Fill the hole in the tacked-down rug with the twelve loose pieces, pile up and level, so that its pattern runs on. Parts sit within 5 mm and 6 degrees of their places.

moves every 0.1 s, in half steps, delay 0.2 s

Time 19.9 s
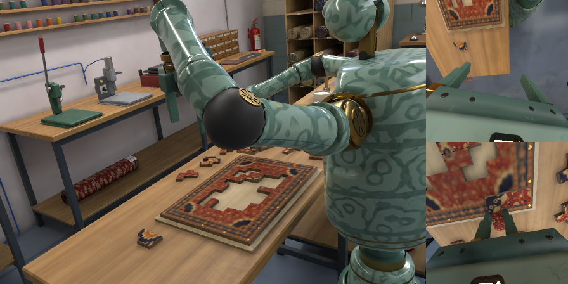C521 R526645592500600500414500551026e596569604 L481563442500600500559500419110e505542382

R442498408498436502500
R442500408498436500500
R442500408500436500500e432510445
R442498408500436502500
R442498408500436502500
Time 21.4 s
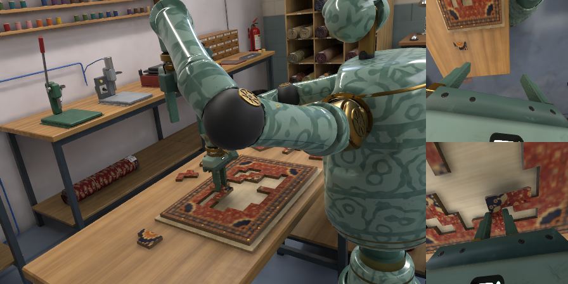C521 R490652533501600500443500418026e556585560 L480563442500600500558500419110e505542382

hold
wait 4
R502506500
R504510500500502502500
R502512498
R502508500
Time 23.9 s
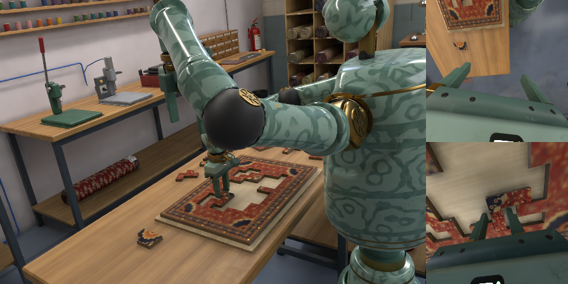C521 R490658534500600500442500419041e557588560 L481563442500600500559500419110e505542382

R507464509500504500500
R519450521500510500500
R535452541500520500500
R556464562500534500500
R571478577500544498500
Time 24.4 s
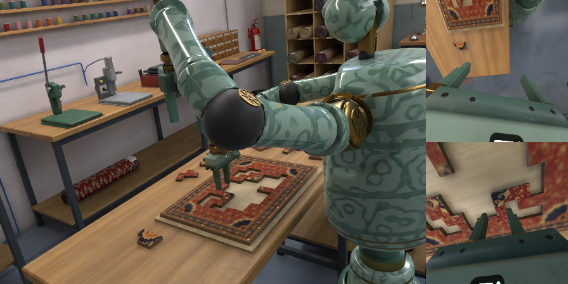C521 R492650537499600500438499422041e558583564 L480563442500600500559500419110e505543382

R576490585500546498500
R578498588500548498500e572478583
R580500590500548498500e577478575
R580500590498548498500e580482568
R580500590498548498500
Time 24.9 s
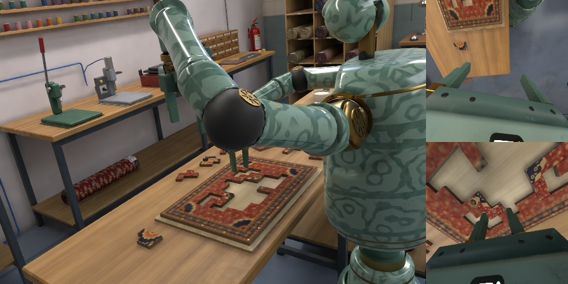C521 R510646557499600501413499451041e572577587 L481563442500600500558500419110e505543382

R580500588500548498500
R578500590500548498500
R578500590500548498500
R580500590500548498500
R580500588500548498500
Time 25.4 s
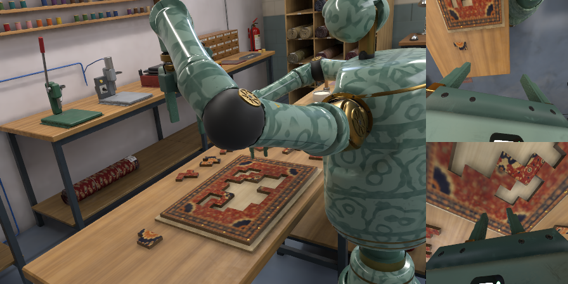C521 R530646581499600500400499492041e594573603 L481563442500600500559500419110e505543382

R578500588500546498500
R576500587500546498500
R576502587500548500500
R576508585500548500500e572494505
R574520583500546498500
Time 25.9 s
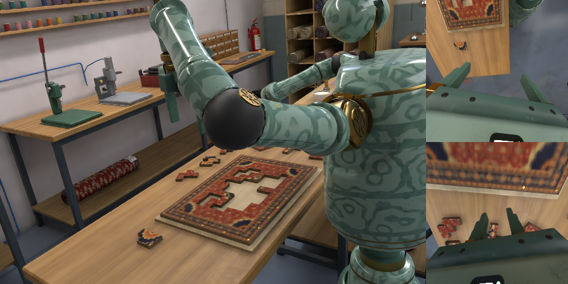C521 R550646604500600500406500534041e618572610 L481563442500600500559500419110e505543382

R563528570500542498500
R547530551502536500500
R528526530502524500500
R511516513
R502510502
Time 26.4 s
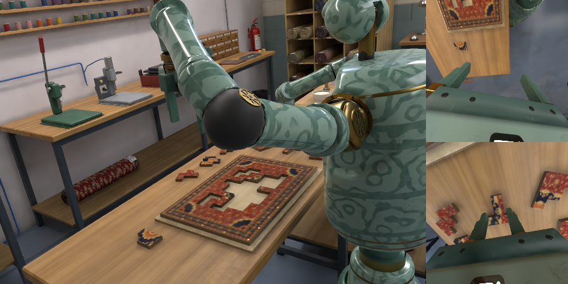C521 R566652622500600500425500566041e633573610 L481563442500600500558500419110e505543382

R500504500500500500500
R500500500
hold
R500498498
hold
hold
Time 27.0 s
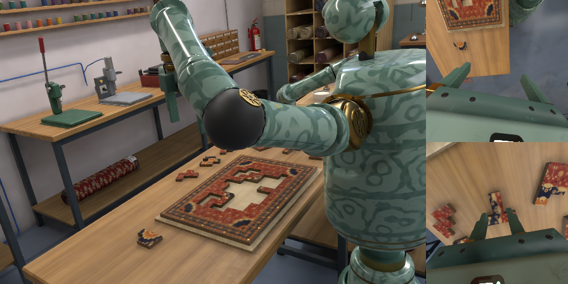C521 R566654623500600500427500568041e633574610 L481563442500600500558500419110e505543382

hold
R500510502
R498520502
R498524500
R500522500
R500518500
R500512498
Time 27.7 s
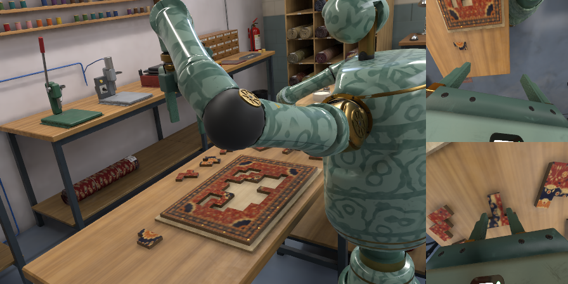C521 R566658623500600500427500568041e632575610 L481563442500600500559500419110e505543382

R500506498
hold
hold
hold
R502498500502500500460
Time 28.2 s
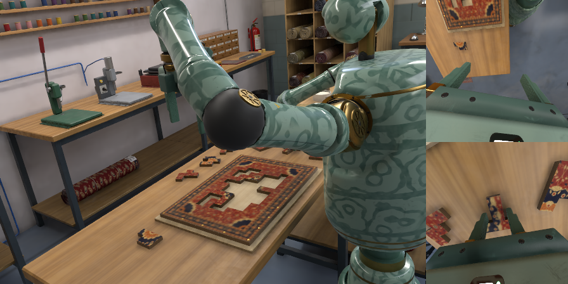C521 R566661623500600500427500568041e631576610 L481563442500600500559500419110e505543382

hold
R500500500
hold
R500490500
R500474500
R493454491
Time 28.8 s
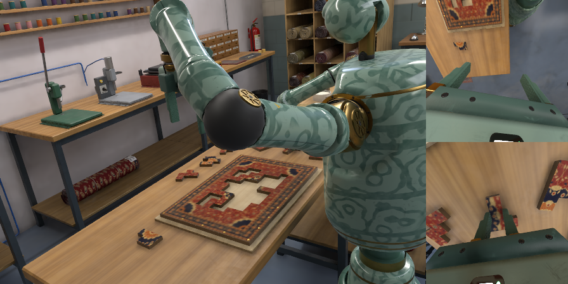C521 R566660623500600501427499568026e631576610 L481563442500600500559500419110e505543382

R483438479
R465436459
R446450440498498500500e462474501
R433468425498496500500e438478500
R428486417500494500500
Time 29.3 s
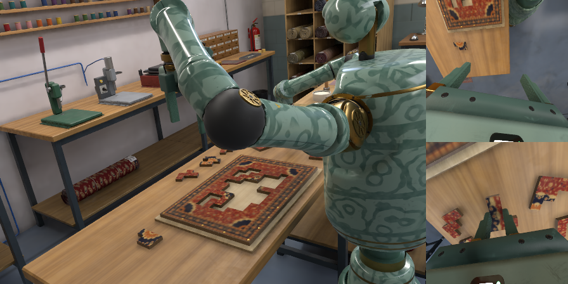C521 R561647617499600501427499568026e631572610 L481563442500600500559500419110e505543382

R426496413
R424500413500496500500
R424498415498496500500
R424498415498496500500
R424498415500496502500
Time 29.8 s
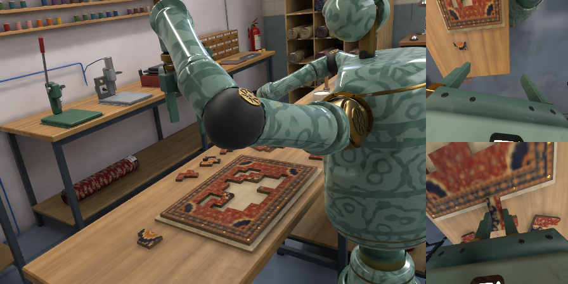C521 R542645595500600501424500565026e612569609 L481563442500600500559500419110e505542382

R426500415500496502500e408496464
R426500415500496502500
R424498415500496500500
R424498415500496500500
R426502415500496502500
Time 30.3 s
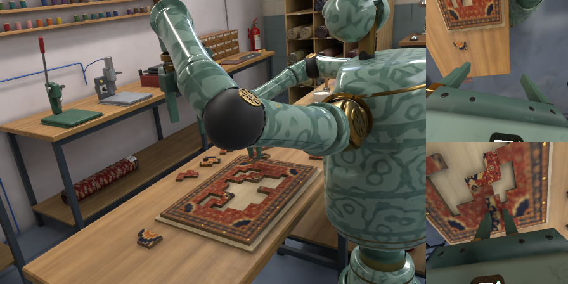C521 R522645573500600500422500562026e589569600 L480563442500600500558500419110e505543382

R426508415500496502500
R427518419500496502500
R439526432500496502500
R457530451500496502500
R474524470
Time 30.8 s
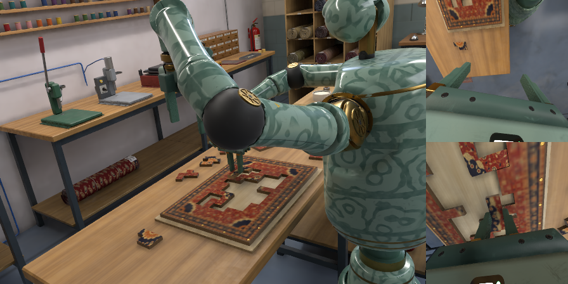C521 R503647551501600500420501560026e567572582 L480563442500600500559500419110e505542382

R489518489
R498508498
R502504502
hold
hold
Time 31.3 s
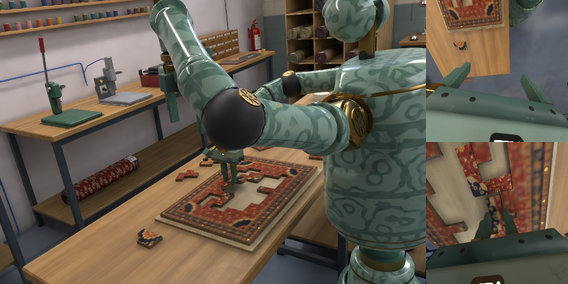C521 R498652545500600500419500559026e562577574 L481563442500600500558500419110e505542382

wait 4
R500502498502498500500
R500506498
R500508498
R500506500
R500506500
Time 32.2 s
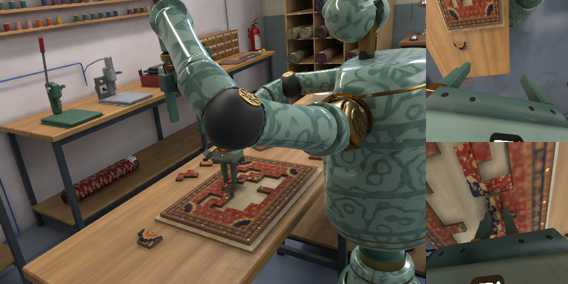C521 R498653545500600501418500558026e561578573 L481563442500600500559500419110e505543382

R500508498
R500510498
R500512500
hold
hold
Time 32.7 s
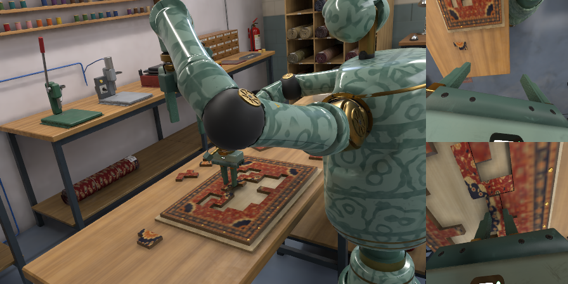C521 R498656545500600501418500558026e561580573 L481563442500600500559500419110e505543382

hold
R502500500500498500515 L502500500500500500460
L502500500500500500460
L500498500500500500464
hold
R500496500 L500500500500498500500
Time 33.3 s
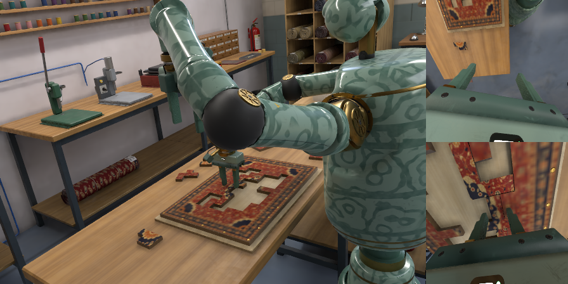C521 R498657545500600501418500557041e561580572 L481563442500600500559500419074e505543382

R500488500 L500506502500494500500
R502474502 L494516506500486500500
R514456507e509462521 L481536517500472500500
R525440514 L468558528498460500500
R544428527500502500500 L457578537498452500500
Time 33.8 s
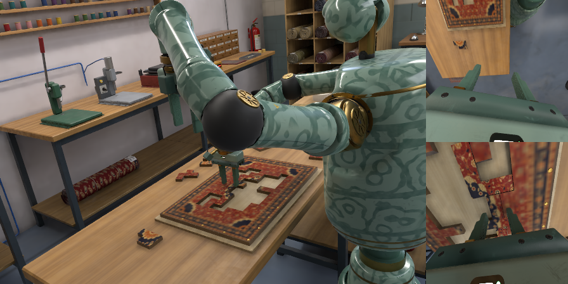C521 R498654545500600501418500557041e562579573 L480565442500600500562500422069e504543383

R562420536 L451590543500448502500
R573420541 L451594545502446502500
R577428541 L449594543502448502500
R577442543 L447594542500448502500
R577458543 L447594544500448502500
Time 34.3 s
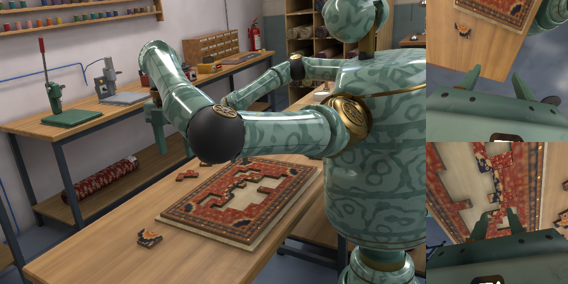C521 R510636552499600501418498558041e572564587 L469585452500600499589499454069e497550388

R579476544 L449594545502448502500
R579490544 L449594545502448502500
R579498544 L447594542502446502500
R579500544 L447594544502446502500
R577500543 L447594544500448502500
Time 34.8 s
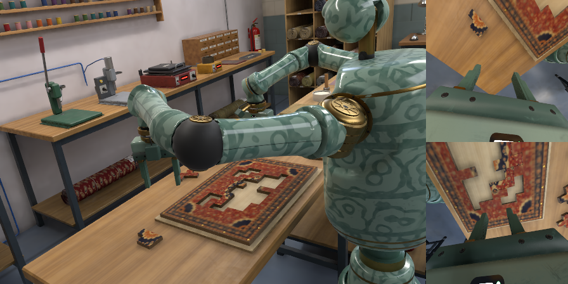C521 R529627564499600501418498558041e591557600 L455610463501600499600499499069e489557399

R577500543 L447594544500448502500
R579500544 L447594544502448504500
R579500544 L447590542502448504500
R579500542 L449582543500448504500
R577500543 L451570541500450504500
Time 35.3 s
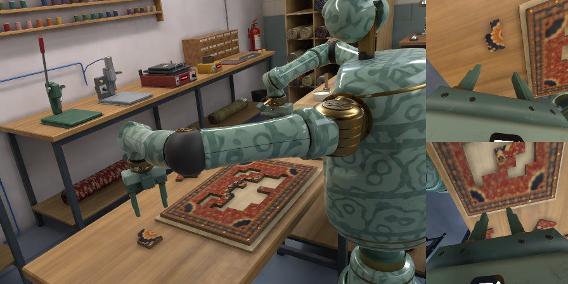C521 R549627575499600501418499558041e613558608 L442635474501600500589499545069e482568415

R577500543 L462552531502456504500
R577500543 L475534520502466502500
R579500542498500498500 L487518509502480502500
R579500544 L494510504
R577500543
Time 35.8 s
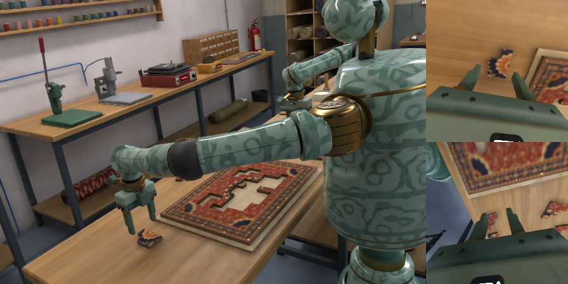C521 R569627587499600501418499558041e637562609 L431652483501600500564499577069e480578433

R575500541
R570500539
R560498532
R541498523 L500500500
R521500511
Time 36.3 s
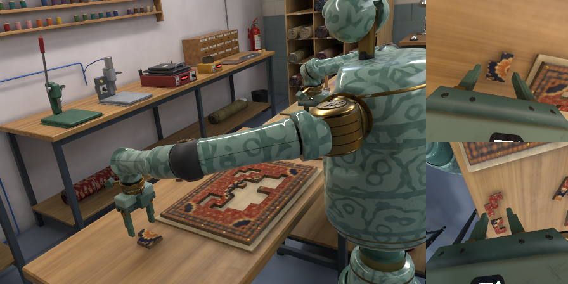C521 R588627598500600500418500558041e660568603 L431653483500600500561500579069e480579434

R510500505
R504500502
hold
hold
hold
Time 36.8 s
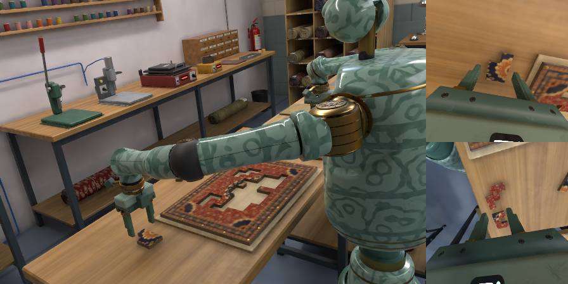C521 R594627601500600500418500558041e666570600 L431653483500600500561500579069e480579434

L504508500
L508518501
L510524501
L508524501
L504524500
L502524500
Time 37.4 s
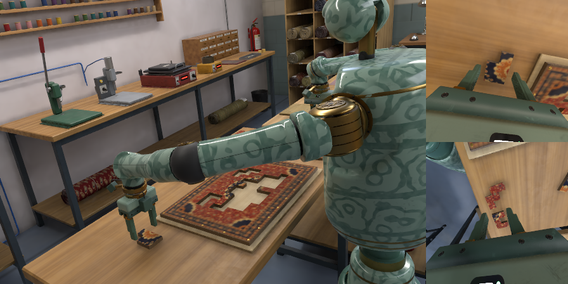C521 R594627601500600500418500558041e666570600 L432657484500600500561500579069e480581434

L502520500
L500512498
hold
hold
L500500500
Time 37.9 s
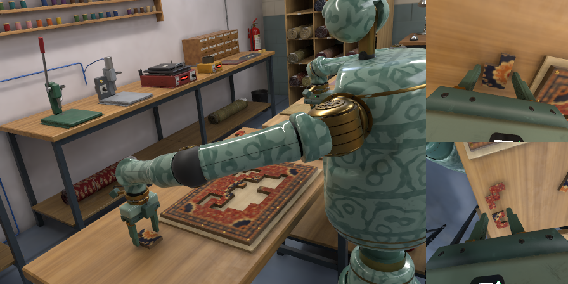C521 R594627601500600500418500558041e666570600 L432662484500600500561499579069e481584435

hold
L502500500500500500460
L502498500500500500460
L500498498500500500460
L500498500500500500490
L500496500500500500490
L502482500500500500490
L504466500
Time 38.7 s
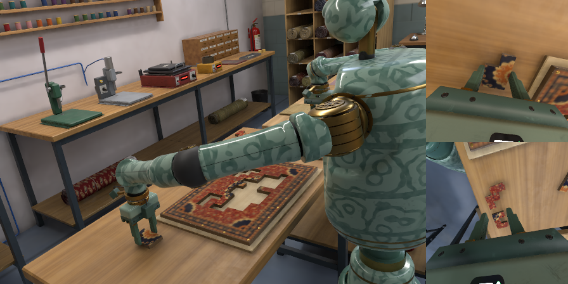C521 R594627601500600500418500558041e666570600 L432662484500600500561499579054e481584435

L516446507
L533434518
L556440532498498500500
L575458543
L587478552500498498500
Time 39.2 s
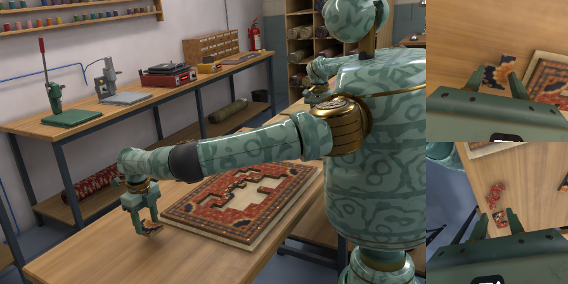C521 R593627601500600500418500558041e666570600 L435652486500600500561500579054e480578431

L592492556
L592498556
L594500557
L594500557500498500500
L592500556
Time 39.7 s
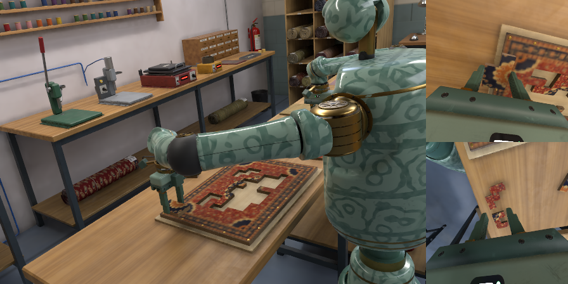C521 R594627601500600500418500558041e666570600 L457646499500600500560500580054e480575432

L592500556
L592502556
L592502554500498500500
L592504554
L589512554
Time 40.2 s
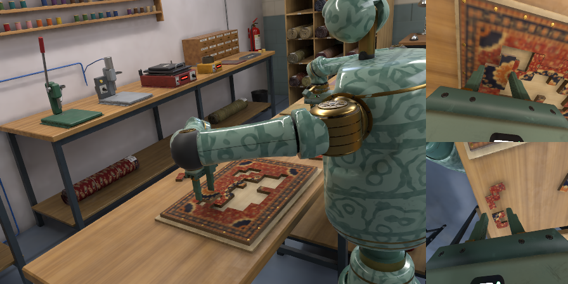C521 R594627601500600500418500558041e666570600 L481646514500600500559500581054e480577443

L583520550
L564526538
L542524525500498500500
L521520511
L508512505
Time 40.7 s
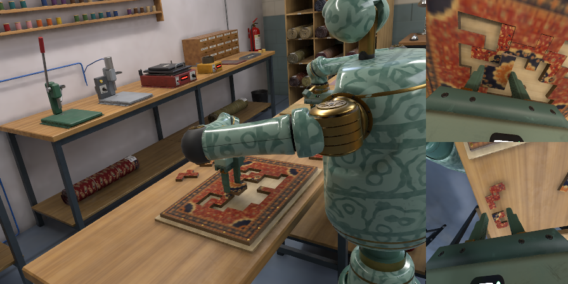C521 R594627601500600500418500558041e666570600 L502650527500600500558500581054e484581458

hold
hold
hold
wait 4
L502506498
L502510498502500498500
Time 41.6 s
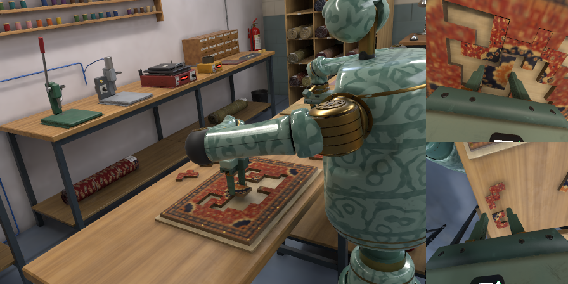C521 R594627601500600500418500558041e666570600 L505653529500600500558500582054e486583461

L502510498
L500508500
L502508500
L502508500
L500510500
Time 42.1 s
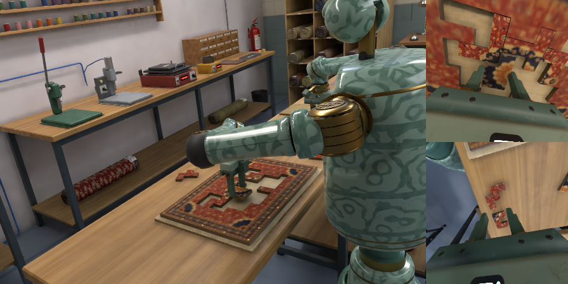C521 R594627601500600500418500558041e666570600 L505656529501600501558499582054e486585460

L498512500
L498512498
L500508498
L500504498
hold
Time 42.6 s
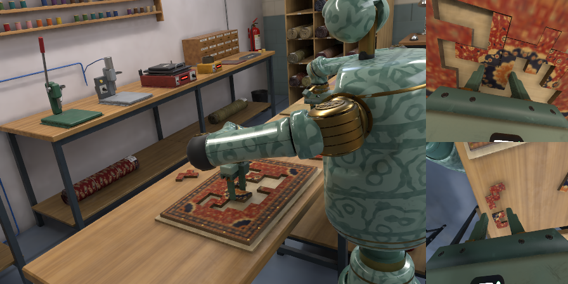C521 R594627601500600500418500558041e666570600 L505659529501600501558499582054e486586460

L500500500
hold
hold
R500500500500500500528 L500500500500500500515
hold
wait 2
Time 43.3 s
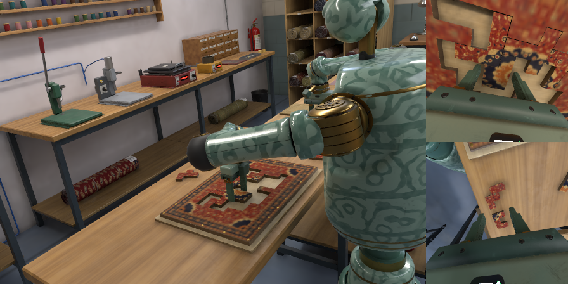C521 R594627601500600500418500558067e666570600 L505659529501600501558499582069e486587460

R502502500 L500492498
R506506502500498500500 L500482498
R515522511500496500500 L499466492
R527542522500494500500 L497450482
R536562531500494502500 L490434463
R543572539500492502500 L484424443
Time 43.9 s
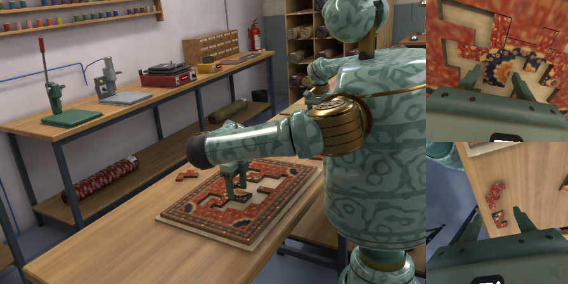C521 R595629602500600500418500557069e667571599 L505656528501600501558499582069e486585460

R549572541502492500500 L481420427
R547564539502492500500 L480422418
R540554535502492500500e517510483 L478432416
R530544526500494500500e511510491 L478444416
R517530515 L478462418
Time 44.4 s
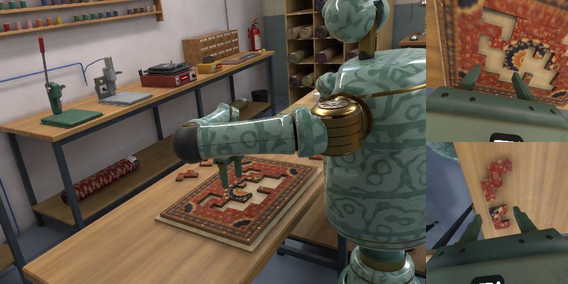C521 R605646612500600500414500551069e674573595 L501637514500600501558499582069e480573444

R508520505 L478480416
R502510500 L476492416
L478498416
L478500418
L478500418
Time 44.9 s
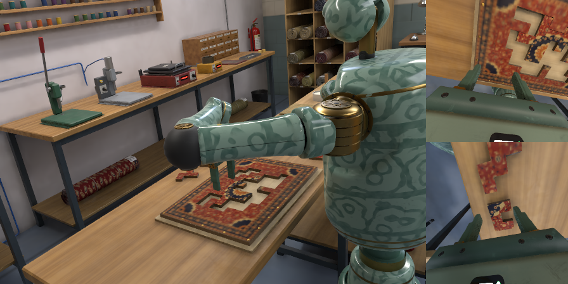C521 R610654616500600500413500549069e674574594 L495628492500600501558499582069e481567421

L478500418
L478500418
L478500418
L478500418
L478500418
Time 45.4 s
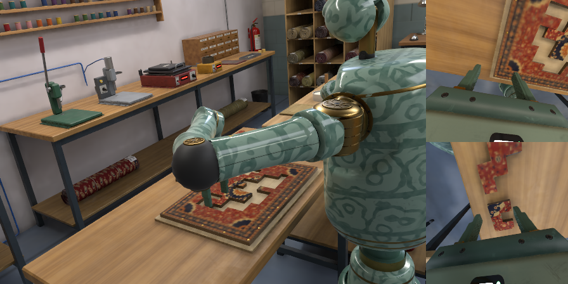C521 R610654616500600500413500549069e674574594 L489628471500600501558499582069e488567398

L478500418
L479500422498500498500
L481500433
L485500449
L492500467
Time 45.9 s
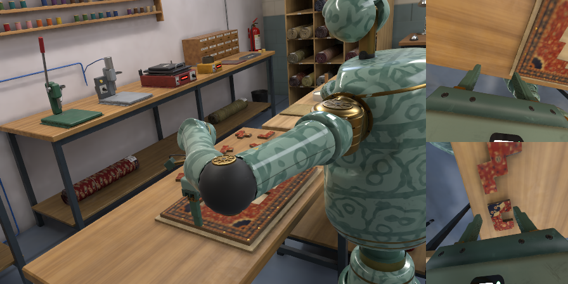C521 R610654616500600500413500549069e674574594 L483628450500600500558499582069e501569379

L495500486
L498500496
hold
hold
L500498500
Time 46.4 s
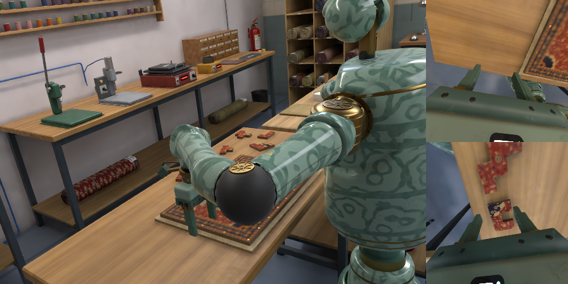C521 R610654616500600500413500549069e674574594 L481628442501600500558500582069e506570374

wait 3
R494510502
R488522501
R490526501
R496524500502500502500
R500518498
